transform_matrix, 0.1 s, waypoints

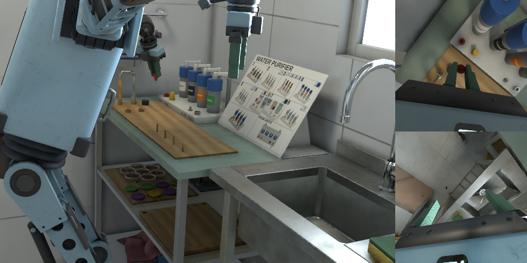R 334 -371 353, -1 0 -100, 42 91 0, 110. L 345 680 141, 28 22 -93, 63 -78 1, 18. Base. Camera -36 -1454 543, 25 93 -28, 97 -24 6
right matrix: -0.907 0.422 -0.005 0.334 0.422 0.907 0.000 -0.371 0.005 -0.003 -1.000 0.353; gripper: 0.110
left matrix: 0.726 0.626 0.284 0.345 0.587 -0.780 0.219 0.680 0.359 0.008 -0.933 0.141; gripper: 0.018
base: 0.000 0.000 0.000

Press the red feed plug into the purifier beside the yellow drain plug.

right matrix: -0.909 0.418 -0.003 0.334 0.418 0.909 0.006 -0.372 0.005 0.004 -1.000 0.353
left matrix: 0.702 0.656 0.278 0.383 0.612 -0.755 0.237 0.715 0.365 0.004 -0.931 0.115; gripper: 0.000
